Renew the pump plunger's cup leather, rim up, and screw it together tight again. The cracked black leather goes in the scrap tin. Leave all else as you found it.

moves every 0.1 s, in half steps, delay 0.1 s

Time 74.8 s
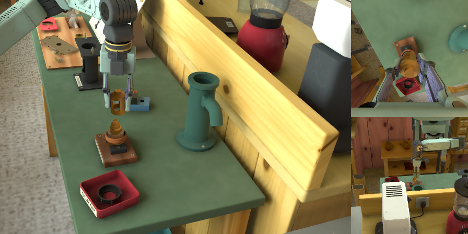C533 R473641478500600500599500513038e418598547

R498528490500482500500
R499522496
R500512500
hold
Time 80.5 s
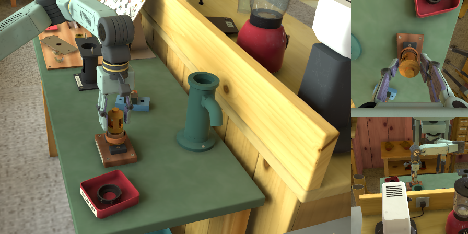C533 R473653476500600500419500442051e420603548

R500500500500384500500e502508502
R500500500500384500500e502508502
R500500500500386500500e496492499
R500500500500386500500e498496500
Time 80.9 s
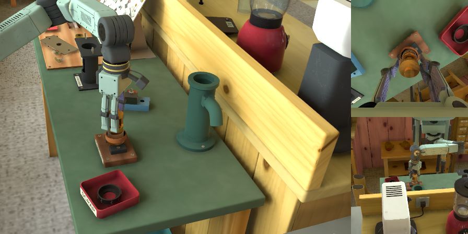C533 R473653476500600500490500401051e420603549

R500500500502386500500e502506502
R500500500500386500500e502504500
R500500500500384500500e496492499
R500500500500384500500e498496500
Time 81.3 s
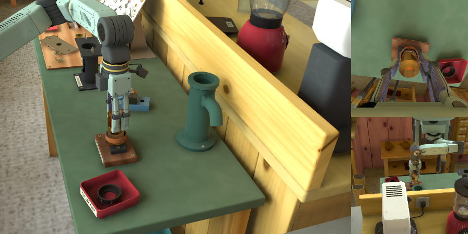C533 R473653476500600500567500426051e420603549

R500500500500386500500e504508501
R500500500500386500500e502506502
R500500500500392500500
R500500500500402500500
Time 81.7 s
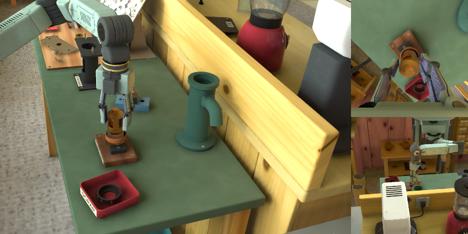C533 R473653476500600500600500498051e419602548

R500500500500440500500
hold
hold
hold
